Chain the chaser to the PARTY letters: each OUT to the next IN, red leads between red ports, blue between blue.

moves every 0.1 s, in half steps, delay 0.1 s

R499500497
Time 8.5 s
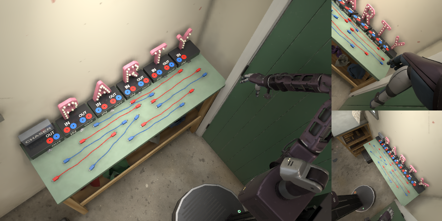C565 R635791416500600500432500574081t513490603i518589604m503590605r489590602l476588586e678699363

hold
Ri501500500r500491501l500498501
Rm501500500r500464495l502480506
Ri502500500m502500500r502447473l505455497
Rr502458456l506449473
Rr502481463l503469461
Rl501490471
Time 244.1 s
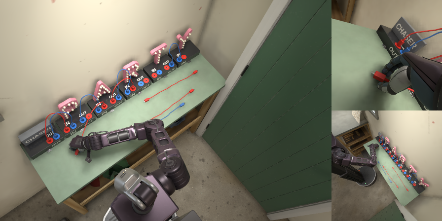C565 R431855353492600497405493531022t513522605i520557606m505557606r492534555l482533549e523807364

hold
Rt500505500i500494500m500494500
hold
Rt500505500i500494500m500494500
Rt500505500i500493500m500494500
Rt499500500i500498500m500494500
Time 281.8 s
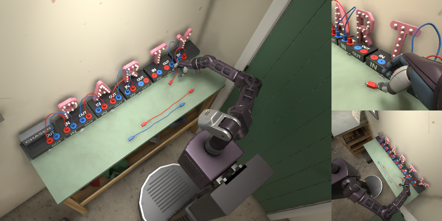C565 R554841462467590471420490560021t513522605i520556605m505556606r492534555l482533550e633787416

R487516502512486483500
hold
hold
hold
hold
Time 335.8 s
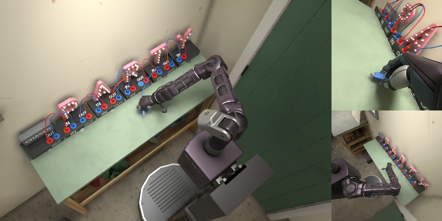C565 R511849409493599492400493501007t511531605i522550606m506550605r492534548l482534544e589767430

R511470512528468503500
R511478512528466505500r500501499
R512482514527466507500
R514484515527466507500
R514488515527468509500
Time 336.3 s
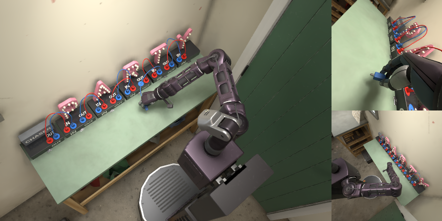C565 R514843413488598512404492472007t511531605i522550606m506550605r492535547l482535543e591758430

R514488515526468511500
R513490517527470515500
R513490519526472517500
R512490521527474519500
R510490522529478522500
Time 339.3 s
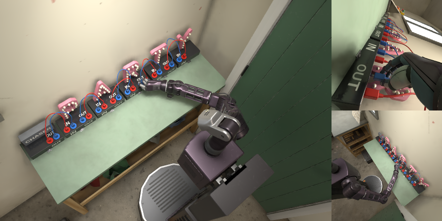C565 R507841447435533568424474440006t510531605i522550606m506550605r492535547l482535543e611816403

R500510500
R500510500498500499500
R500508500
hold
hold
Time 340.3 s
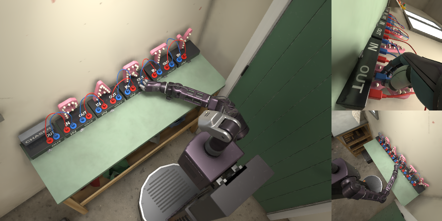C565 R508843447441533574419473448006t507533604i520551606m505551606r492536547l482535543e610819400

R502528501499518497500
R501528503499512497500
hold
hold
hold
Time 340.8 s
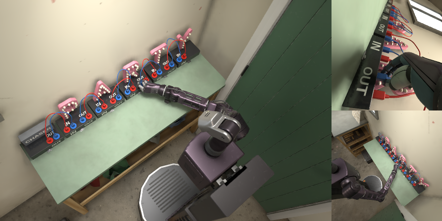C565 R508844447447532578416472454006t507534604i520551606m504552606r492536547l482535543e609822397

R500508500501500498500t506515494i498489496m500490496
R499500497500500500500t502505499i500496499m500497499
R499498497t500499500i500501500m500501500
R499498496500500500500t500497500i500503500m500503500
R510492482t500496500i499505500m500505500
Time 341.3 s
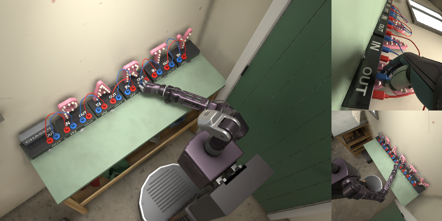C565 R508844447447532578416471454010t507531604i520553606m504554606r492536547l482535543e610822397

R523484463t503481500i500515499m500516499r500499504l500500501
R536476447t504480500i500515499r500499503l500498504
R546470437t504485500i500510499m501509499r500498506l500499503
R552466431t503494500i500503500m501501500r500500503e573474497
R556462426r499501503l500500501e574470493
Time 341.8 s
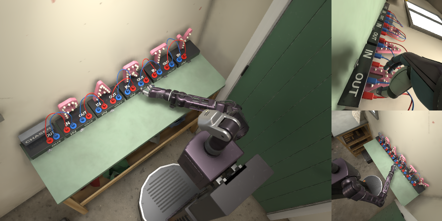C565 R517838435447532578416472454045t511511604i520568605m505568605r492534552l482534546e623818396

R556462426i500499500r500500502l500500501e571470490
R552464431t501500500r500500502l500500501e564472485
R547468442l500500501e554476484
R539474452r500499501l500500501e545478485
R523484470l501500501
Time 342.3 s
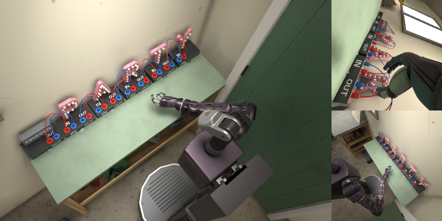C565 R530830419447532578416472454044t512511604i520568605m505567605r492535555l481533548e638811393

Rr500499501l501499502
hold
Rl500500501
R498500499
hold
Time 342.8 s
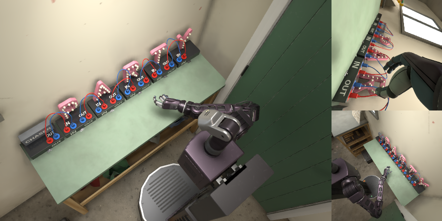C565 R531829418446532578416472454044t512511604i520568605m505567605r492534556l482533550e639810393

hold
hold
hold
hold
hold
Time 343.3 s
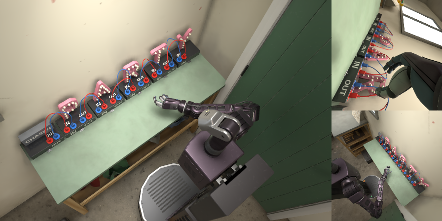C565 R531829418446532578416472454044t512511604i520568605m505567605r492534556l482533550e639810393

hold
hold
hold
hold
hold
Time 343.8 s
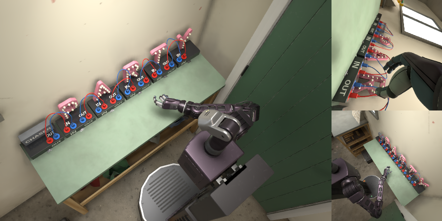C565 R531829418446532578416472454044t512511604i520568605m505567605r492534556l482533550e639810393

done
